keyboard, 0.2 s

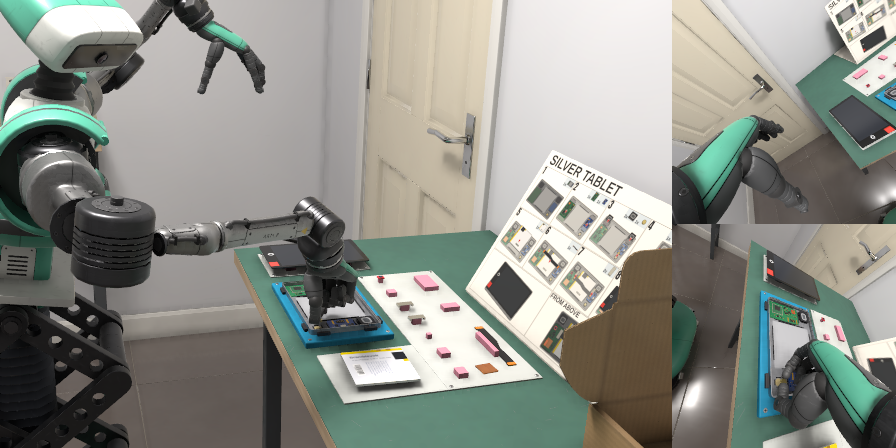R -6 621 1275, -2 99 -10, 22 10 97, 1, tips 17 34 106, 18 56 108, 7 44 66, -10 42 59, -22 41 54. L -201 327 1737, 0 100 0, -96 0 -29, 96, tips 15 12 123, 21 -106 124, 4 -106 125, -13 -107 122, -28 -104 102. Base. Camera 1494, 1 33 94, 100 -3 0

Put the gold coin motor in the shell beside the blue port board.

R> f1 x1 middle 0 0 1 little 0 0 1
